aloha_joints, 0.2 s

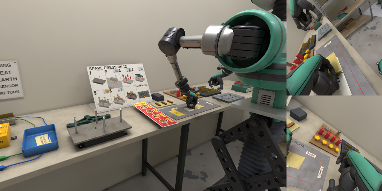R joints 100 80 -122 136 33 -64 84, 391 -256 118, 0 -1 -100, 99 -17 0, 29, tips 16 17 107, 16 77 107, 6 43 75, -10 40 66, -22 39 60. L joints 96 12 -137 86 -17 13 102, 417 -62 5, 1 -6 -100, -4 100 -6, 0, tips 18 -38 105, 20 -50 106, 6 -43 68, -9 -41 61, -21 -40 55. Torso joints 326. Base. Camera -264 807 424, 78 -54 -31, -56 -83 3
[1.684, 0.205, -2.389, 1.505, -0.295, 0.220, 1.773, 0.00, 0.018, -0.038, 0.105, 0.020, -0.050, 0.106, 0.006, -0.043, 0.068, -0.009, -0.041, 0.061, -0.021, -0.040, 0.055, 1.754, 1.388, -2.135, 2.380, 0.583, -1.110, 1.473, 0.30, 0.016, 0.017, 0.107, 0.016, 0.077, 0.107, 0.006, 0.043, 0.075, -0.010, 0.040, 0.066, -0.022, 0.039, 0.060, 0.326, 0.000, 0.000, 0.000]

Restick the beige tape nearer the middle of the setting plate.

[1.685, 0.202, -2.389, 1.503, -0.295, 0.220, 1.774, 0.00, 0.019, -0.049, 0.100, 0.021, -0.042, 0.101, 0.006, -0.044, 0.067, -0.010, -0.041, 0.060, -0.021, -0.040, 0.054, 1.754, 1.387, -2.135, 2.379, 0.583, -1.109, 1.472, 0.29, 0.016, 0.017, 0.106, 0.015, 0.077, 0.108, 0.006, 0.043, 0.075, -0.010, 0.040, 0.066, -0.022, 0.039, 0.060, 0.326, 0.000, 0.000, 0.000]
